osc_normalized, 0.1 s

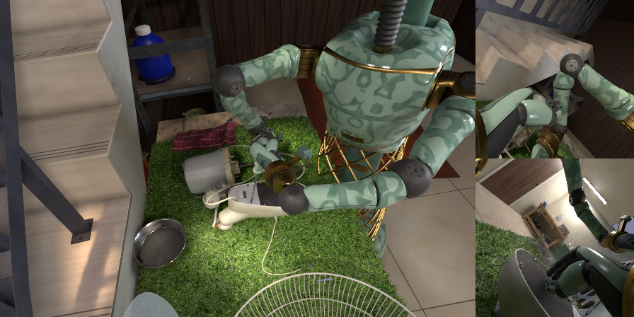R 287 -112 100, 36 36 -86, 37 79 48, 5, tips 13 32 103, 18 50 105, 4 50 105. L 293 -143 293, -95 -27 -13, -27 96 -5, 0, tips 30 -57 88, 16 -32 54, 5 -32 51. Camera 730 144 740, -52 -48 -71, -60 79 -10

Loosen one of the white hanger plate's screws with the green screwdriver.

[0.000, 0.000, 0.000, 0.000, 0.000, 0.000, 0.19, 0.000, -0.007, 0.000, 0.000, 0.000, 0.000, 0.000, 0.000, 0.000, 0.001, 0.003, 0.000, 0.000, 0.000, 0.000, 1.00, 0.000, 0.000, 0.000, 0.000, 0.000, 0.000, 0.000, 0.000, 0.000]
